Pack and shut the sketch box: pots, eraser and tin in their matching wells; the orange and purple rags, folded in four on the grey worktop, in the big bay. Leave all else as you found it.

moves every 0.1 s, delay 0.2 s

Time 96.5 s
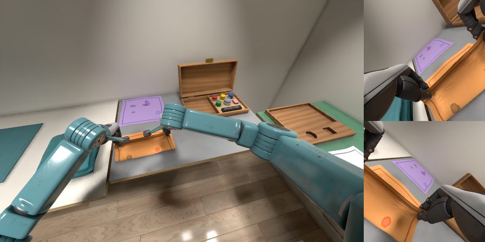C543 R482612354499600502475498597000t516541625i523550626m504548625e558570308 L434612340499600502524502403000t515459625i522449626m503453625e409587255 E486543

R495515523495500499500 L494515523495499499500
R496512517496500499500 L496510516496500499500
R498507509 L498506509
R499502503
hold
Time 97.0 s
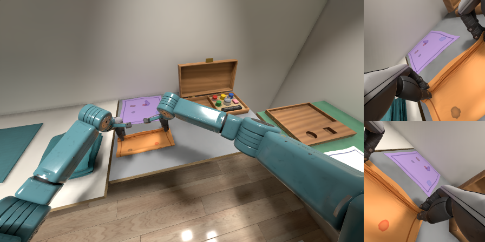C543 R479619365502600491475509596000t515541625i523550626m504548625e548567309 L431618351502600491524491403000t515459625i522449626m503453625e414582263 E486543

hold
hold
hold
hold
hold
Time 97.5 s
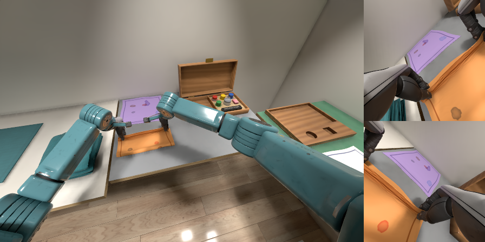C543 R479619366502600492475509597000t515541625i523550626m504548625e548567309 L431619351502600492524492403000t515459625i522449626m503453625e414582263 E486543

Ri496481491m500493496 Lt503471487i496520491
Rt502516493i498492496m500502498 Lt502484493i498509496m501499498
Rt500495498i499509500m500512500 Lt501505499i499491500m500488501
Rt500481500i499519501m500523501 Lt500518499i499479500m500477501
Rt500477500i499521499m501521501 Lt501521499i499477499m501479500
Ri499515499m500514500 Lm501486500
Rt500493500i499506499m500505500 Lt500507500i500494500
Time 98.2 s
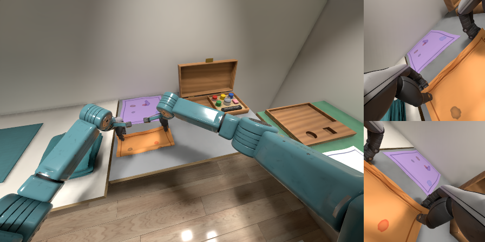C543 R479619366502600492475509597025t515527624i522567626m504568625e548567309 L431619351502600492524491403024t515472624i521433626m504433626e414582263 E486543

Rt500499500i500501500 Lt500501500m500498500
R499500502 L500500501i500501500
R498499507504500501500 L499499505503500501500
R497496511508500502500 L498497510507500502500
R496490514510500503500 L496493514510500502500
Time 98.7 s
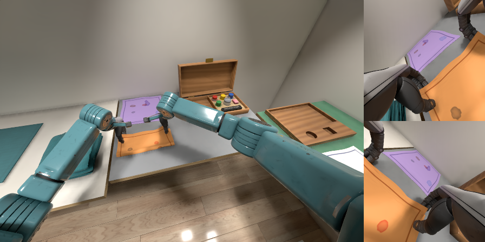C543 R479619367502600494475506597037t515521624i521572625m504573625e547567309 L431619352502600493525493403036t515479624i521427625m504427625e414582263 E486543

R497484515510500503500 L496488515511500502500
R499481509506498502500 L498482509507500502500
R503482500502495500500 L501479502503498501500
R505488494500486499500 L503485497500492500500
R506497492498477498500 L505495494499485499500
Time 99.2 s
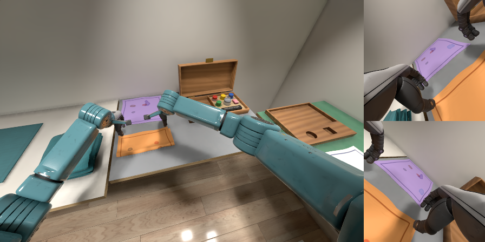C543 R478611372498600506472493596036t515521624i521572625m504573625e550566310 L430611358498600507526507404036t515479624i521428625m504427625e414582264 E486543

R508503489497471498500e524496503 L507504490498478499500
R509505486498469498500e525496502 L508508486498473499500
R510507485498467497500 L510510484498471498500
R510508485497467497500 L510510484497471498500e522503505
R511507486497467498500 L509510485497473499500e521501506
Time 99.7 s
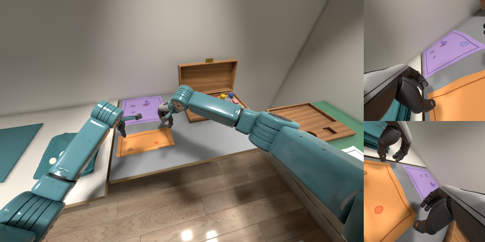C543 R482612366500600503428498570036t515521624i521572625m504573625e562565311 L433613352499600504562504422036t515479624i521428625m504427625e422584265 E486543

R511507486497467498500 L508508488498477500500
R510507486498469497500 L506506491499484499500
R507506487498473498500 L503503494499490499500
R505504491498480499500
R504502495499488499500
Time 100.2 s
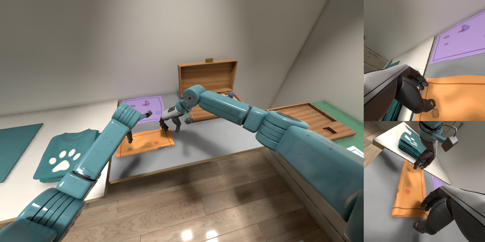C543 R488616359504600500402504520036t515521624i521572625m504573625e564564311 L437616346500600500586500449036t515479624i521428625m504427625e431585267 E486543

R502501497500494499500
hold
hold
R500501501 L500502500
R499507501 L501507500
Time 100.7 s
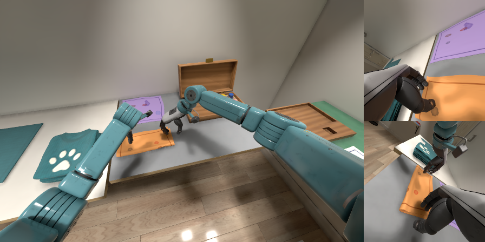C543 R489616357505600499401505509036t515521624i521572625m504573625e563564311 L437616346500600500586500449036t515479624i521428625m504427625e431585267 E486543

R498513500 L501513499500499500500
R499515500500500499500 L501516499
R500513500 L501515499
R500509500 L501509500
R500504498500501500500 L501503500500501500500
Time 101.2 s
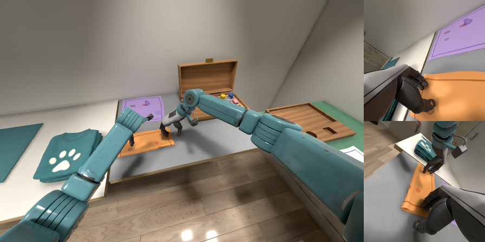C543 R488622357506600499401506509036t515521624i521572625m504573625e561566310 L438622346500600500587500450036t515479624i521428625m504427625e432587266 E486543

R503502493500505500500 L502502502500505500500
R506502485499510500500 L503502504500510500500m500501500
R509503477499516499500 L505502505500516500500
R509503471499520499500 L506502507499520500500
R508503466500523500500m501500500 L509502509499524500500t501500501m500500501
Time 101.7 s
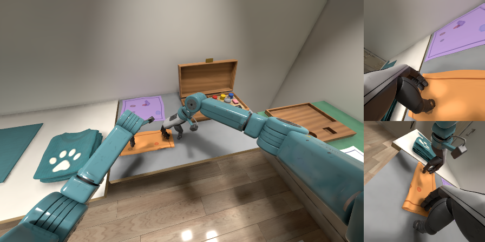C543 R490622352505600499403505523036t515521624i521572625m504573625e569569308 L439623347499600501579501439036t514479624i521428625m504428625e430587265 E486543

R506503462499526500500 L511502511500526500500
R503503460499529499500 L514502511500529499500i500500501m500499501e486497499
R499503459499530499500i500500501m500500501 L516502512500531499500
R495503460499531500500e493519490 L518503513500532499500t502500500
R491503461499532500500e481521491 L520503512500532499500t502500500m500498500
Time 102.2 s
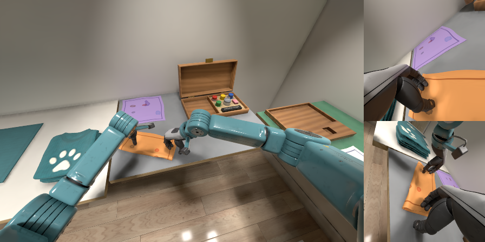C543 R492622333504600497424505565037t515521624i521573625m505573625e580575303 L444623353499600500542500409035t514479625i521428626m504429625e424586265 E486543

R487503465499533500500m500499500e469523492 L522503511500532500500t502500500i501499500
R484503468499532500500 L523503510500532500500
R482503473499530499500 L523503508500531499500
R480503477499528499500i501499499m500499500 L523502506500529499500
R480503482499525499500 L521502505500525500500t502499500
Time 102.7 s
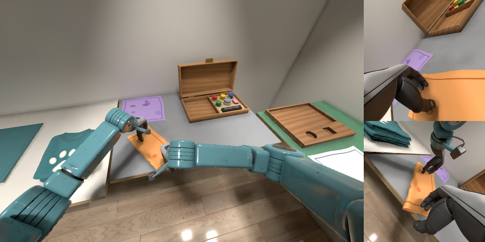C543 R485622316501600495472505596037t515521624i521573626m504573626e564586298 L455622358499600500486500401037t515480625i521428626m504427625e423581268 E486543

R482503486499522500500m500499500 L519502504500522500500t503498499
R485502490499518500500 L516502502500518499500
R487502493499513500500 L513502501500514499500i500498499
R492502496500507500500 L507502501499508500500
L503501500t499500500i500498500
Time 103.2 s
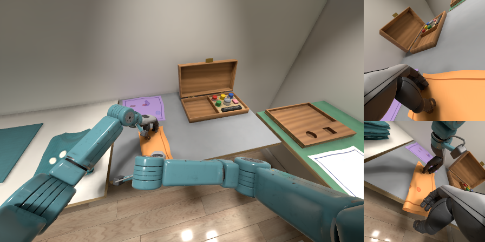C543 R476622310499600495508505600036t515521624i522572625m504572625e546590292 L464623360500600501452501413035t517478624i521428625m504427625e426577272 E486543

R500500499503500500500i499500500 L501495500500501500500
R501497498506498500500e502496504 L500488499t499498500i500501500m500501500
R503495499508494500500 L500480493502499499500t499493499i500505499m500503499
R507496500510490500500 L501478483504497498500t499501500i500501500m500501500
R511499501511485501500 L500486468507493497500
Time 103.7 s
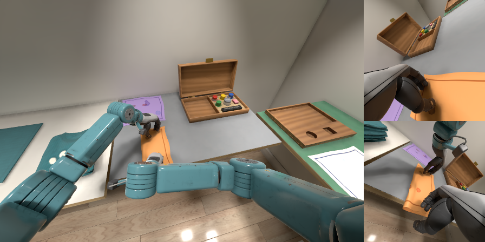C543 R476621309499600503506497600036t515521624i521572625m504572625e546589293 L465618359500600502450502414032t516476624i521428625m504428625e425576272 E486543

R515501502512480502500 L500495455510490497500
R519503503513477503500m500501500 L501500445512489496500m500499500
R521504503513475503500 L501501438514488495500
R518504502514477504500e551486504 L501502435515487494500
R514505502515481505500e543488500 L502502435515487494500
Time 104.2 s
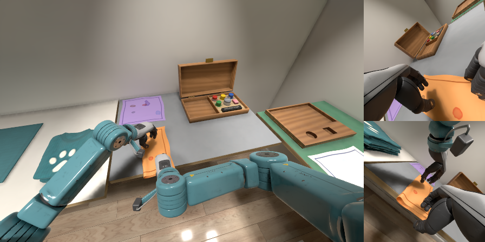C543 R484622311490597524471474592036t515521624i521572625m504572626e567587296 L465614335505598522466522409035t515478624i521428625m504428625e411594248 E486543

R510508502519486509500e534498492 L502502441514487495500
R507510502523491513500e526507484 L501504448513488496500
R504511501523494514500e517510483 L500510464515491496500
R503510501521494513500 L500516480518495496500
R502508501516495510500 L499522494520498497500
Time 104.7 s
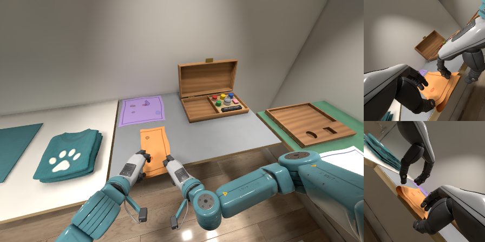C543 R488625313467579552459438567036t515521624i521572625m504573626e583586292 L466615308506587548489549413036t515479624i521428625m504428625e413606212 E486543

R501505501510497506500 L499525501523499498500
R500502500505499504500 L500522503521500498500
R500500500 L501518501514501499500
R500500501501500500500 L501513499506501500500
R500500501 L501508499
